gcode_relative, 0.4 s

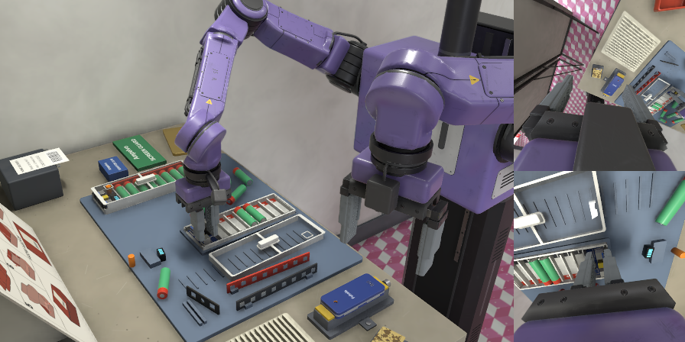R 531 -167 845, 0 0 -100, 100 -5 0, 19. L 522 256 1067, 0 0 -100, 27 -96 0, 94. Base. Camera 990 600 1505, -52 -68 -51, -80 61 0

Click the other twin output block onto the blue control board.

T1 G91 G1 X0.5 Y-0.5 Z-3.5 A0.0 B0.0 C0.0 S0.2
